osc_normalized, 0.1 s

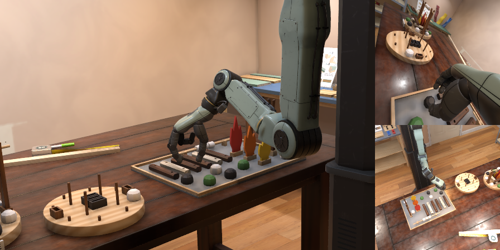R 496 -11 1007, 1 1 -100, 79 61 1, 40, tips 19 27 148, 31 86 150, 8 86 150, -13 48 80. Base. Camera -618 1059 1504, 70 -67 -25, -70 -71 -5

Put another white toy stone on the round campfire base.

[0.004, -0.141, -0.003, -0.002, -0.003, -0.012, 0.30, 0.000, 0.000, 0.000, 0.000, 0.000, 0.000, 0.000, 0.000, 0.000, 0.000, 0.000, 0.000, 0.000, 0.000, 0.000]
